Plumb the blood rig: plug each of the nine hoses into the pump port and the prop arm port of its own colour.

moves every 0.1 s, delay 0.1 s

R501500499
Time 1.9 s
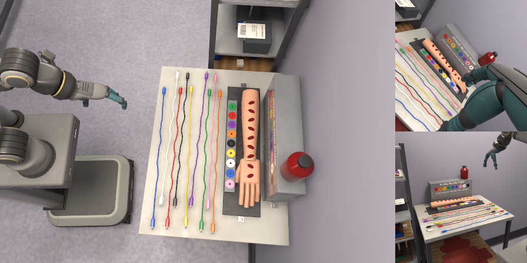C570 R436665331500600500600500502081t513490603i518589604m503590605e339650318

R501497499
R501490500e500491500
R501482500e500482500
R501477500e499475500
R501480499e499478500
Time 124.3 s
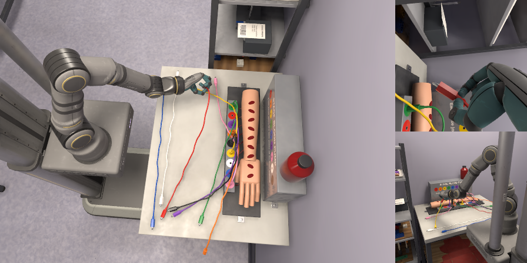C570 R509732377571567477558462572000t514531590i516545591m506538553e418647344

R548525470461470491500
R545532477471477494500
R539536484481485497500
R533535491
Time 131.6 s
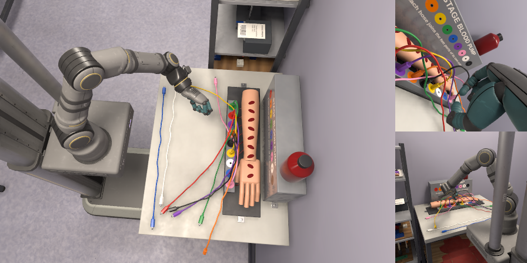C570 R500733353512591460573464442006t514526591i515553592m506537562e425651347

R476502479531549497500
R475503478527551493500
R474503477522553490500
R472503476517554489500
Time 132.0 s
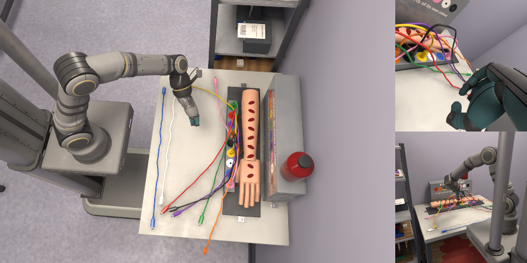C570 R491734348503600491528490404006t514526591i515553592m506537562e424649343

R472503476511555489500
R472504475507556490500
R473504477503553491500
R477503479501546493500
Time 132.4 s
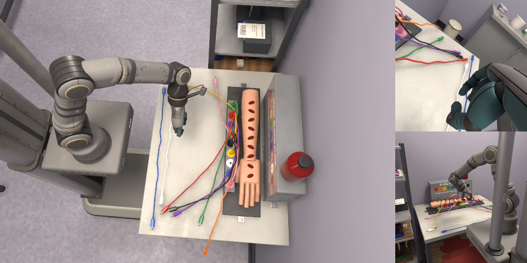C570 R482735340514599499465504406006t514526591i515553592m506537562e422647339

R483502485500534495500
hold
R496501496499508500500
hold
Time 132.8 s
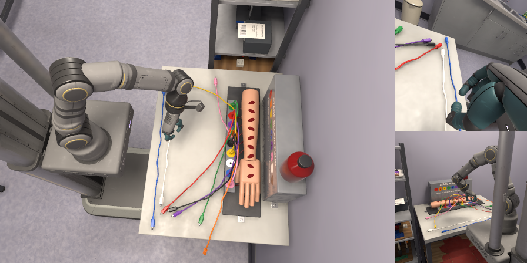C570 R477736336518598493434507426006t514526591i515553592m506537562e422647338

R500500499
hold
B500499500
B500491500
B500476501
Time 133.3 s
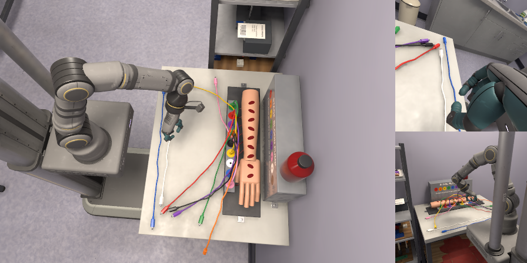C570 R477736336517598492433506426006t514526591i515553592m506537562e422647338

R501499497501500500500 B500460501
B501447501
R500500498 B501442501
B501444501
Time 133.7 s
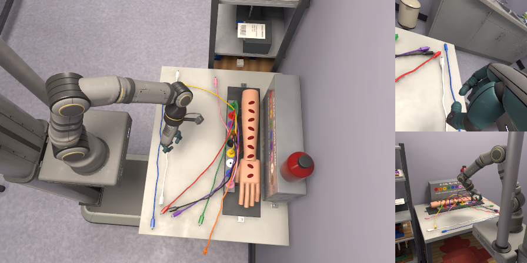C570 R476736322517598493433506426006t514526591i515553592m506537562e421647324

B500452501
B500466501
B500483501
hold
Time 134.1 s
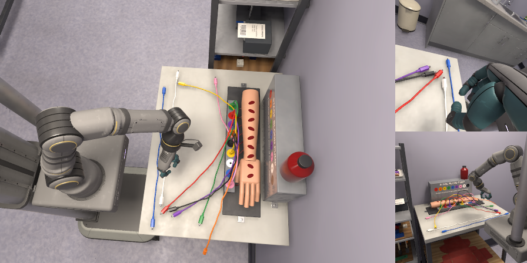C570 R474736302517598493433507426006t514526591i515553592m506537562e420647305

hold
hold
hold
hold
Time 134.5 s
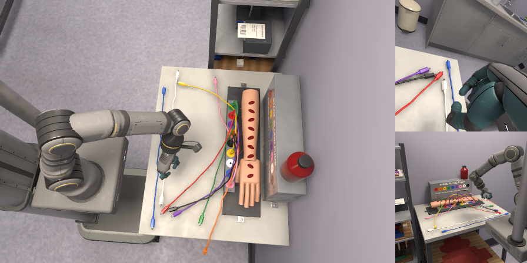C570 R475736302517598493434507426006t514526591i515553592m506537562e420647304

hold
R496510496497510498500
R492521491494520496500
R486535486490534494500
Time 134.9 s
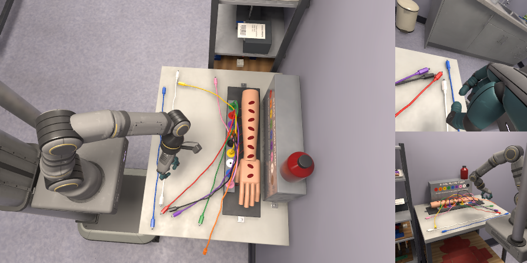C570 R474738302518598491430506429006t514526591i515553592m506537562e420647304

R483544482487543494500
R480549480485548495500
R480550479484549496500e544528494
R482545481485544498500e542529483
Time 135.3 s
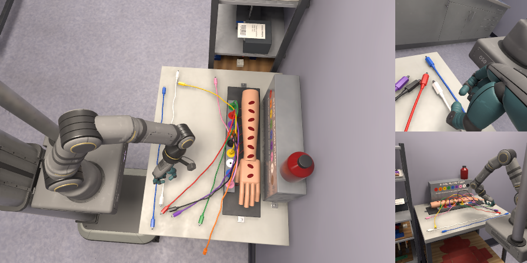C570 R468752295514594468405504468006t514526591i515553592m506537562e429652307

R486537484488537499500e536526476
R491524490493524500500e523518483
Re511509490
hold
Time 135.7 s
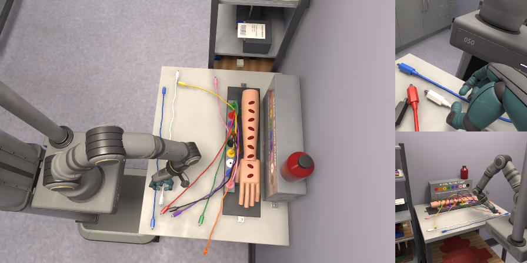C570 R463763290500588453400503507006t514526591i515553592m506537562e442661301

hold
hold
R499508495500500500500e504504495
R499515492500501499500e509509490
R499519490e511511488
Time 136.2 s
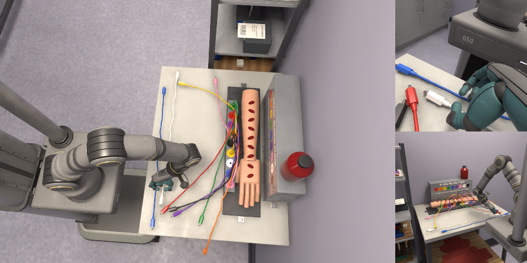C570 R463764290499588453400503508006t514526591i515553592m506537562e443662300

R500517491e510510489
R500514492e508509490
R500511493500500500500e506508491
R500507495
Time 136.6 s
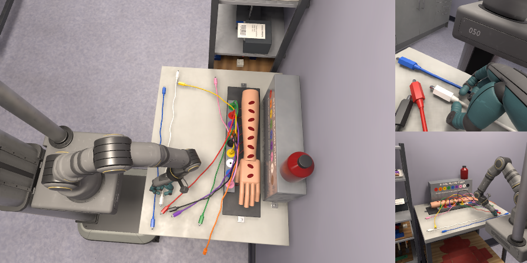C570 R463770287499588453400504509006t514526591i515553592m506537562e446666296

hold
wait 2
Rt500502499i500498500
Rt500504499i500495500
hold
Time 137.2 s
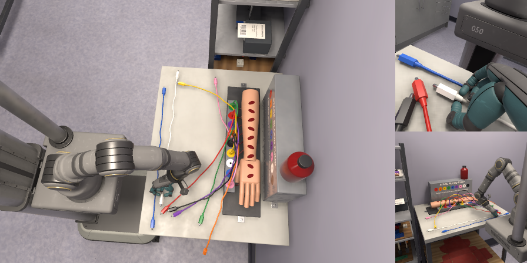C570 R463772286499588453400504509006t514526591i515552591m506537562e447667295

Rt500503500
Ri500495500
R501502499t500502501i501495500
Rt500503500i501495500
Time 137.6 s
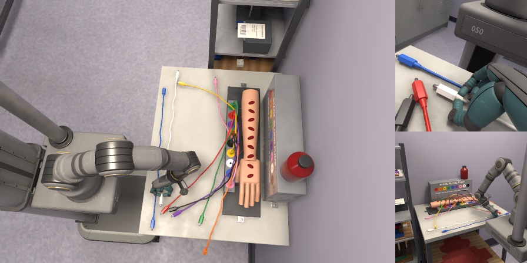C570 R462771286499588453400503509000t514530590i515549592m506537562e447667295

Rt500501499i500497498
Rt501506497i501493496m500500498
Rt501510495i502489494m500500497
R501499499t501511494i502489494
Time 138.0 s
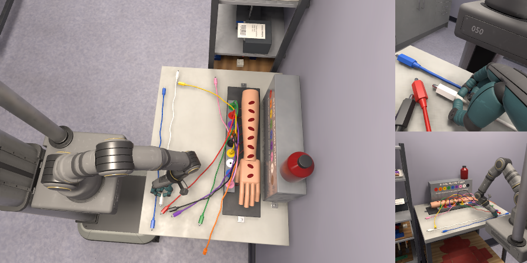C570 R462772286499588453400503509000t514531590i515547592m506537562e447667295

R501486499502500498500m500500497e490488491
R502470500503501494500e478476483
R506455504504507484500t501508495i500491495m500500497e461462481
R512450509504513473500t501505497i499494497
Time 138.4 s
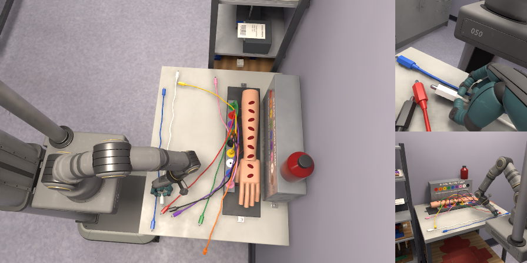C570 R463768286500589454401505509000t514532590i517546591m506537558e445664293

R519452515503520461500i498495498m500500497
R525456520501524453500t502504498
R529460524497526448500m500500498
R533462526495526446500t502505498m500500498
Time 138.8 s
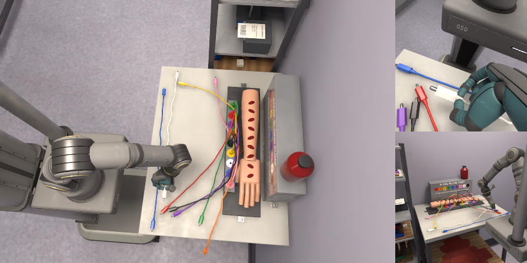C570 R469752290526585455413541527000t513531590i516546592m506537555e426649292

R537464527495522445500m500501498
R541466528500516444500
R543471527513507448500
R542477525525497454500t502506497i501494496
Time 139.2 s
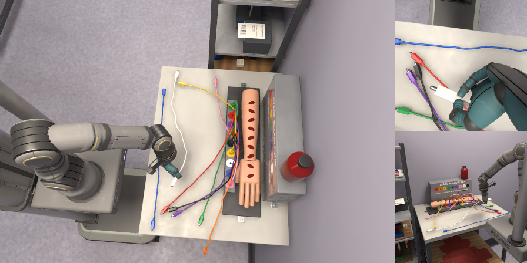C570 R482739298557555439463584541000t513531590i516546592m506538553e409643298

R531485518526493469500t502508497i501493496
R519492511520494482500t502509496i501492495
R511497505513498491500t502510495i501491494
R509499503510499494500t502506497i501494496
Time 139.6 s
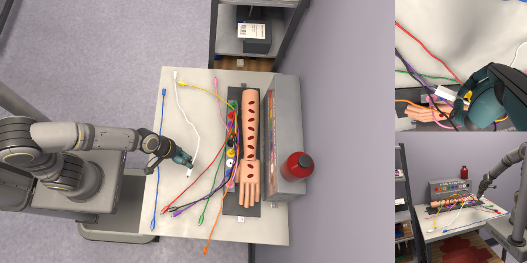C570 R494732306579540453497579561000t513531590i516546592m506538553e401642298

R507500502509500496500t502505498i500495497
R506500503509499497500
R506500503509500496500e503500504
R507500503509500496500e503500504
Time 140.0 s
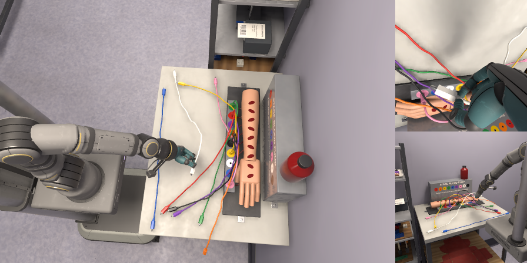C570 R496732307581540458501572570000t513531590i516546592m506538553e401642298

R508500502509500496500e505500503
R509501502509500495500
R508500503509500495500
R508500503509500495500
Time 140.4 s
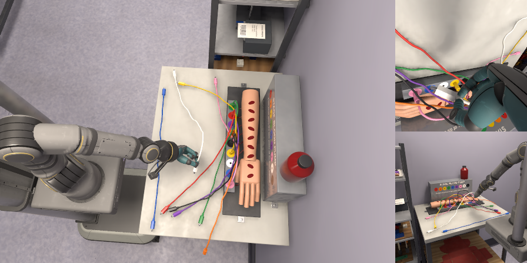C570 R498732309583540462504564576000t513531590i516546592m506538553e402642299

R518502508519502493500
R534505513533506490500
R550511517544510489500e564524443
R558519516546512492500t502506497i501494497e574539440
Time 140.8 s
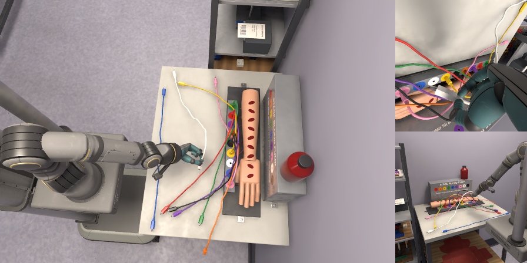C570 R503733312586540468510548587000t513531590i516546592m506538553e409643292

R555528512538510495500t502507496i501493496e571548450
R547535507525506498500t503508496i502492495
R538535502513503499500t503509495i502491494
R532532500t503510495i502490494
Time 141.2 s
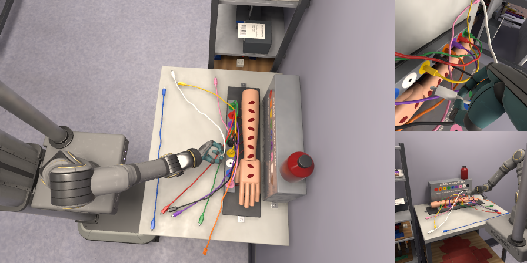C570 R522740316586546477524504597000t513531590i516546592m506538553e431656275

R523523499t502511494
R513513499i501490494
hold
Rt502508496i501493496
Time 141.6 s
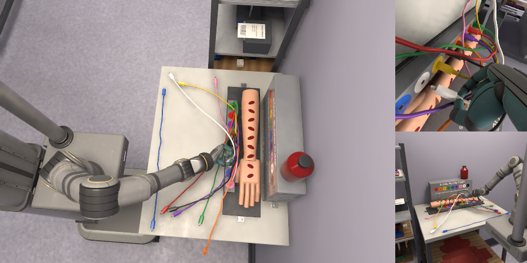C570 R530749316586547479524500597000t513531590i516545591m506538553e441666271

R500500500t502505498i501495498
Ri501495498
hold
hold
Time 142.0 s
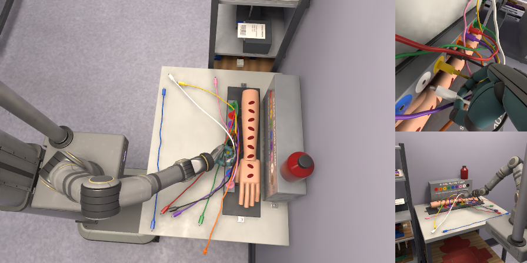C570 R531749316586547479524500597000t513531590i516546592m506538553e441667271

hold
hold
hold
R499501499502497497500
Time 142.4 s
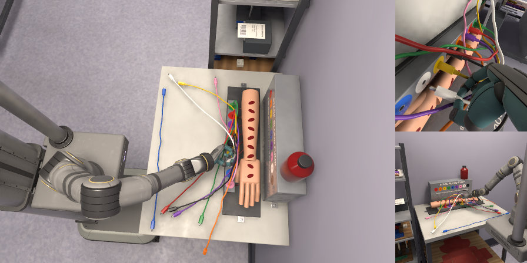C570 R531749316586547479524500597000t514531591i516546592m506538553e441667271

R498503500504495494500
R497505500505492492500
R497505500506492492500
R498505500504494494500
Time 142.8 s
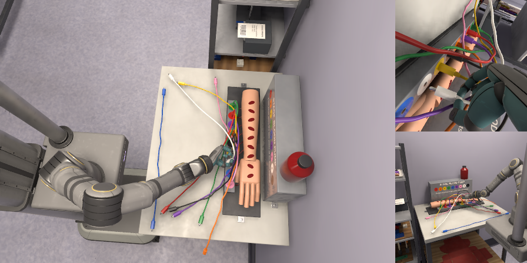C570 R530750317589542485519495598000t514531591i516546592m506538553e442670268

R499505499
R500505500
R500505499
R500504498
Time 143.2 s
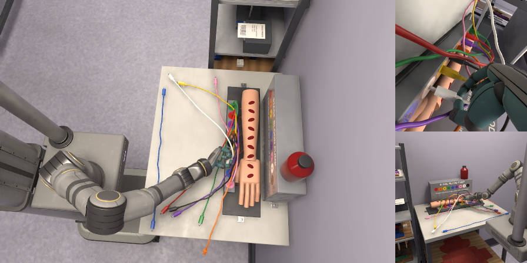C570 R530752317592539490514491599000t514531591i516546592m506538553e442674264

R499504496
Rt502506497
Rt502507497i501493496
Rt502508496i501492495
